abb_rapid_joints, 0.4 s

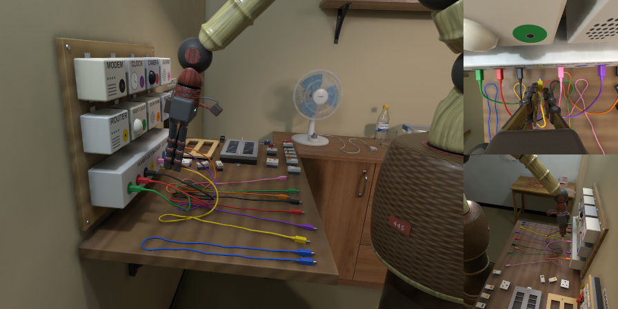R joints 25 37 21 75 -1 35 4, 695 -315 128, 17 -10 -98, -47 -88 0, 11. Torso joints 316. Base. Camera 859 451 405, -38 -87 -31, -92 38 4
MoveAbsJ [25.2,36.8,21.4,75.4,-1.3,34.5,4.0], vmax, fine, tool0;
g_MoveTo 10.6;
Set_torso [316.4];
Set_base [0.0,0.0,0.0];

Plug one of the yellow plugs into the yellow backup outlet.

MoveAbsJ [25.3,40.5,19.5,70.9,-1.1,38.0,3.7], vmax, fine, tool0;
g_MoveTo 0.0;
Set_base [0.1,0.0,0.0];
